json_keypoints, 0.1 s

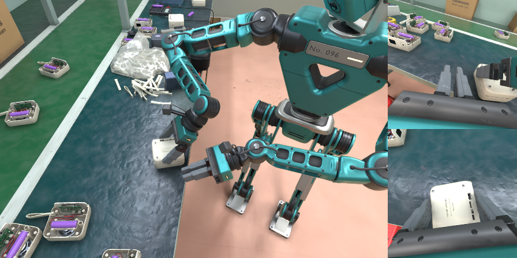R 430 -359 810, 41 -46 -79, -75 -66 0, 90. L 498 -235 843, 61 -72 -33, -76 -65 0, 13. Camera 845 -26 1464, -60 -33 -73, -50 86 2
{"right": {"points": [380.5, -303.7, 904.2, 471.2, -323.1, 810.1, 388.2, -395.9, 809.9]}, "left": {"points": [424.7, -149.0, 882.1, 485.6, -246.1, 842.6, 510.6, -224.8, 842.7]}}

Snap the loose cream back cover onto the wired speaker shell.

{"right": {"points": [381.1, -305.5, 886.0, 466.5, -326.9, 790.2, 391.1, -393.2, 790.4]}, "left": {"points": [426.3, -150.2, 880.8, 487.1, -247.2, 841.0, 512.1, -226.0, 841.0]}}
